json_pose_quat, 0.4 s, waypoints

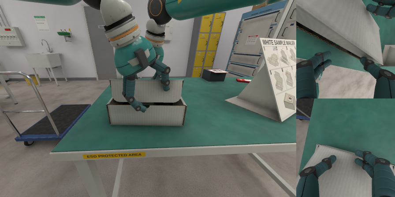R 623 13 110, 31 21 -93, 28 -95 -12, 45, tips 0 -32 145, 12 31 147, -12 30 147. L 469 -14 116, 26 -36 -89, 42 -79 44, 71, tips 0 45 145, 12 -43 147, -12 -43 147. Base. Head 0 26. Camera 198 0 238, 90 0 -43, 0 -100 0
{"right": {"position": [0.623, 0.013, 0.110], "rotation": [0.084, -0.973, -0.128, -0.172], "gripper": 0.045, "thumb": [0.000, -0.032, 0.145], "index": [0.012, 0.031, 0.147], "middle": [-0.012, 0.030, 0.147]}, "left": {"position": [0.469, -0.014, 0.116], "rotation": [0.214, 0.943, 0.241, 0.085], "gripper": 0.071, "thumb": [0.000, 0.045, 0.145], "index": [0.012, -0.043, 0.147], "middle": [-0.012, -0.043, 0.147]}, "base": [0.000, 0.000, 0.000], "head": [-0.001, 0.450]}

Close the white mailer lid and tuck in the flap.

{"right": {"position": [0.619, 0.014, 0.099], "rotation": [0.089, -0.975, -0.123, -0.162], "middle": [-0.012, 0.031, 0.147]}, "left": {"position": [0.475, -0.013, 0.106], "rotation": [0.212, 0.941, 0.250, 0.087], "gripper": 0.073, "thumb": [0.000, 0.046, 0.146], "middle": [-0.012, -0.044, 0.147]}}
